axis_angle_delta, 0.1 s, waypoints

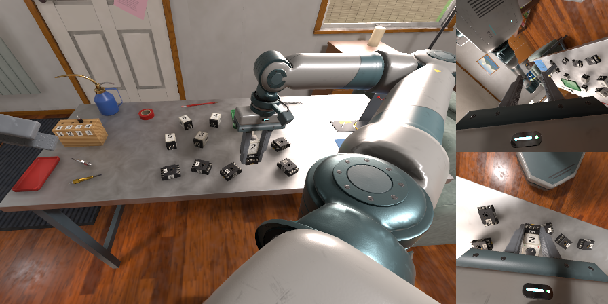R 324 -422 78, 4 11 -99, 57 82 11, 39. L 470 -51 326, -67 -65 -36, 56 -13 -82, 51. Camera 107 -63 524, 46 -53 -71, -76 -65 0

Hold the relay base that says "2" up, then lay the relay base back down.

right position: -1.0 -3.5 -2.0; rotation: -0.59 0.09 -0.80 8.8; gripper: 2.9
left position: 0.0 0.0 0.0
